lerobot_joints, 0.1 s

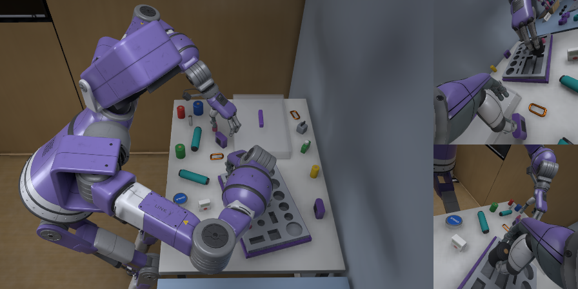R joints 112 36 -92 105 110 -59 -51, 417 -2 119, 0 0 -100, -36 93 0, 39, tips 15 19 124, 24 74 126, 6 73 125, -11 43 56. L joints 95 88 -85 140 54 -45 34, 383 229 106, 0 -1 -100, -87 50 -1, 55, tips 15 -12 125, 24 -82 126, 6 -82 125, -10 -41 66. Torso joints 380. Base. Camera 350 -761 1141, 1 66 -75, 100 -1 0
{"right_j1.pos": 112.0, "right_j2.pos": 35.9, "right_j3.pos": -92.1, "right_j4.pos": 104.8, "right_j5.pos": 109.9, "right_j6.pos": -59.3, "right_j7.pos": -50.7, "right_grip.pos": 41, "right_thumb_x.pos": 15.5, "right_thumb_y.pos": 19.4, "right_thumb_z.pos": 124.1, "right_index_x.pos": 23.8, "right_index_y.pos": 73.6, "right_index_z.pos": 125.5, "right_middle_x.pos": 6.3, "right_middle_y.pos": 73.3, "right_middle_z.pos": 125.4, "right_ring_x.pos": -10.7, "right_ring_y.pos": 42.9, "right_ring_z.pos": 55.8, "left_j1.pos": 94.8, "left_j2.pos": 88.5, "left_j3.pos": -84.6, "left_j4.pos": 140.3, "left_j5.pos": 54.0, "left_j6.pos": -44.7, "left_j7.pos": 33.7, "left_grip.pos": 58, "left_thumb_x.pos": 15.3, "left_thumb_y.pos": -11.7, "left_thumb_z.pos": 124.6, "left_index_x.pos": 23.8, "left_index_y.pos": -82.0, "left_index_z.pos": 125.7, "left_middle_x.pos": 6.3, "left_middle_y.pos": -81.9, "left_middle_z.pos": 125.1, "left_ring_x.pos": -9.9, "left_ring_y.pos": -40.6, "left_ring_z.pos": 65.9, "t1.pos": 379.9, "forward.pos": 0.0, "left.pos": 0.0, "turn_left.pos": 0.0}

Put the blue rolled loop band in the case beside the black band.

{"right_j1.pos": 112.2, "right_j2.pos": 28.1, "right_j3.pos": -91.4, "right_j4.pos": 93.6, "right_j5.pos": 110.9, "right_j6.pos": -60.0, "right_j7.pos": -52.2, "right_grip.pos": 25, "right_thumb_x.pos": 16.0, "right_thumb_y.pos": 31.2, "right_thumb_z.pos": 122.5, "right_index_x.pos": 23.0, "right_index_y.pos": 66.9, "right_index_z.pos": 124.5, "right_middle_x.pos": 6.2, "right_middle_y.pos": 67.8, "right_middle_z.pos": 123.3, "right_ring_x.pos": -10.7, "right_ring_y.pos": 43.0, "right_ring_z.pos": 55.8, "left_j1.pos": 93.3, "left_j2.pos": 99.1, "left_j3.pos": -85.5, "left_j4.pos": 139.4, "left_j5.pos": 63.1, "left_j6.pos": -36.8, "left_j7.pos": 20.4, "left_grip.pos": 57, "left_thumb_x.pos": 15.3, "left_thumb_y.pos": -11.7, "left_thumb_z.pos": 124.6, "left_index_x.pos": 23.7, "left_index_y.pos": -82.0, "left_index_z.pos": 124.8, "left_middle_x.pos": 6.3, "left_middle_y.pos": -82.0, "left_middle_z.pos": 125.1, "left_ring_x.pos": -9.9, "left_ring_y.pos": -40.6, "left_ring_z.pos": 66.0, "t1.pos": 380.1, "forward.pos": -0.1, "left.pos": 0.1, "turn_left.pos": 0.0}
